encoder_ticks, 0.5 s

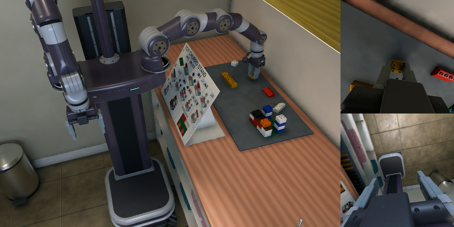R joints -11 3 25 125 0 27 11, 321 -134 224, 0 0 -100, 0 -100 0, 94. L joints 100 74 13 40 1 51 3, -31 734 41, 0 1 -100, 97 23 1, 31. Torso joints 827. Base. Camera 1152 -14 975, -73 17 -66, 27 96 -6
1920,2083,2332,3471,2049,2355,2176,94,3182,2895,2200,2504,2054,2632,2085,31,827,0,0,2048

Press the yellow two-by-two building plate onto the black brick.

1919,2083,2332,3471,2049,2355,2176,94,3083,2667,2319,2712,2054,2540,2154,0,827,0,0,2048
